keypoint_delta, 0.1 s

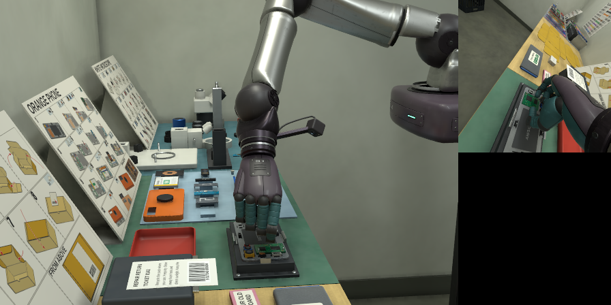R 58 364 820, 0 100 -1, -2 -1 -100, 12, tips 17 27 107, 17 66 108, 7 44 74, -10 41 66, -22 39 59. Base. Camera 406, -1 25 97, 100 2 0

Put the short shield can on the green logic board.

R501499537506500494495500505t500501499i500498499m500500498r500500497l501500498
